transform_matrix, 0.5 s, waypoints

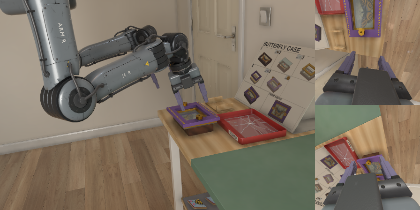R 406 -78 154, 30 9 -95, -94 22 -27, 70. L 399 215 154, 30 -7 -95, -93 20 -31, 70. Base. Camera 90 -893 474, 21 91 -35, 96 -26 -9
right matrix: -0.182 -0.938 0.296 0.406 -0.972 0.217 0.089 -0.078 -0.148 -0.271 -0.951 0.154; gripper: 0.070
left matrix: -0.211 -0.930 0.300 0.399 -0.978 0.199 -0.069 0.215 0.004 -0.308 -0.951 0.154; gripper: 0.070
base: 0.000 0.000 0.000

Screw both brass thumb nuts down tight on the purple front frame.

done
